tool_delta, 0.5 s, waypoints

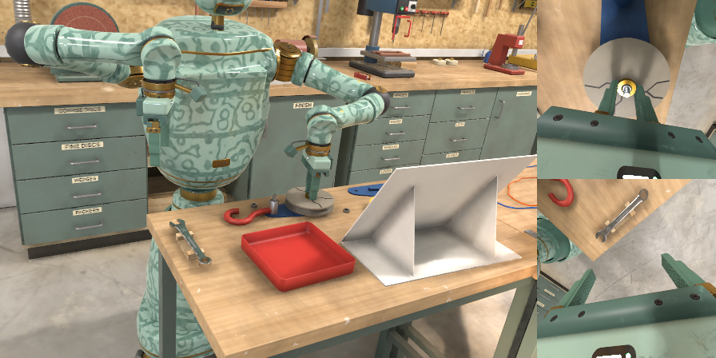R -201 378 985, 1 100 0, 3 0 -100, 110. L 169 575 1258, -1 100 0, -21 -1 98, 28. Base. Camera 622, 3 40 92, 100 -8 0

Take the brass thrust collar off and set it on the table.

R500500500 L500500481500500500472 B500500500
